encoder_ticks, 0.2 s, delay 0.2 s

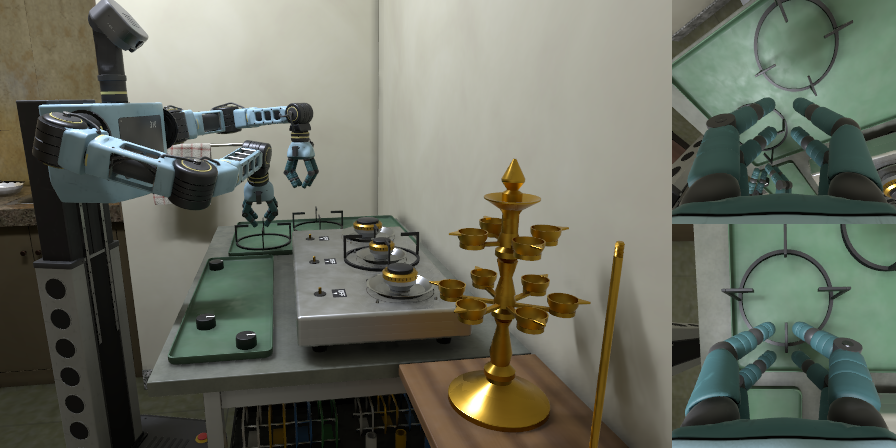R joints 69 -4 -82 86 -103 74 -110, 347 200 958, -12 40 -91, 96 28 -1, 17, tips 18 -16 131, 19 16 131, -19 16 131, -19 -17 131. L joints 97 80 -92 107 -88 94 15, 431 391 1032, 0 0 -100, 98 -21 0, 17, tips 19 17 131, 19 -17 132, -19 -16 131, -19 16 131. Torso joints 735. Base. Camera 789 -1161 1302, -15 96 -25, 99 15 -2
2835,2007,1118,3023,876,2891,793,17,18,-16,131,19,16,131,-19,16,131,-19,-17,131,3155,2960,996,3268,1050,3117,2218,17,19,17,131,19,-17,132,-19,-16,131,-19,16,131,735,0,0,2048

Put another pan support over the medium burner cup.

2829,2007,1111,3019,871,2883,790,17,18,-17,132,19,17,131,-19,17,131,-19,-17,131,3155,2960,996,3268,1050,3117,2219,17,19,16,131,19,-17,132,-19,-17,131,-19,17,131,735,0,0,2048
